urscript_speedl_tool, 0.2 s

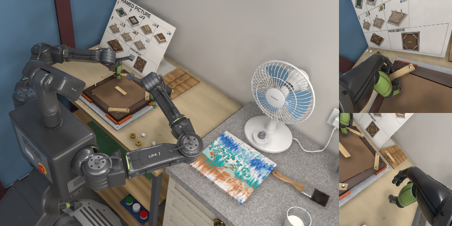R 34 1074 1157, 0 100 0, 41 0 91, 33, tips 15 23 124, 23 71 125, 6 71 125, -10 40 66, -21 39 60. L -151 1156 1421, 17 99 2, 5 1 -100, 10, tips 17 -29 107, 18 -63 108, 6 -45 62, -10 -43 56, -22 -41 51. Base. Camera 1191, 6 70 71, 100 -8 0

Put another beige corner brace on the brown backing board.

speedl(in_tool([0.000, 0.000, 0.000, 0.00, 0.00, 0.00]), a=5) # right
rq_move(165) # right
set_thumb([0.000, 0.000, 0.000]) # right
set_index([0.000, 0.000, 0.000]) # right
set_middle([0.000, 0.000, 0.000]) # right
set_ring([0.000, 0.000, 0.000]) # right
set_little([0.000, 0.000, 0.000]) # right
speedl(in_tool([0.000, 0.000, 0.000, 0.00, 0.00, 0.00]), a=5) # left
rq_move(204) # left
set_thumb([0.001, 0.018, 0.001]) # left
set_index([-0.001, -0.024, -0.004]) # left
set_middle([0.000, 0.001, 0.026]) # left
set_ring([0.001, 0.016, 0.016]) # left
set_little([0.001, 0.011, 0.012]) # left
set_base([0.000, 0.000, 0.00])
